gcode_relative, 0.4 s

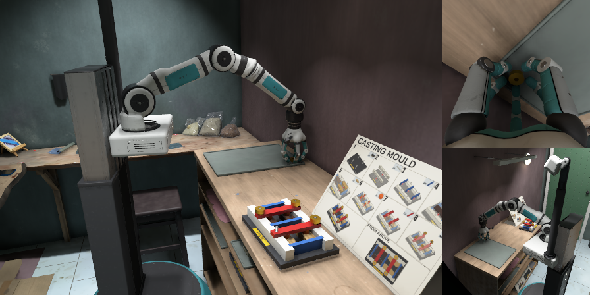R 712 171 23, 1 1 -100, -8 100 1, 39, tips 0 -27 147, 27 -8 146, 16 22 146, -17 22 146, -26 -9 146. Base. Camera 295 -1234 584, 6 94 -33, 100 -7 -3

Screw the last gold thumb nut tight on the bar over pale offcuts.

G91 G1 X-0.4 Y0.3 Z-0.3 A0.0 B0.0 C0.0 S28.2
M100 (thumb) 0.0 6.3 -0.2
M100 (index) -5.0 1.2 0.2
M100 (middle) -3.1 -4.1 -0.2
M100 (ring) 3.8 -3.7 0.1
M100 (little) 5.5 1.6 0.0
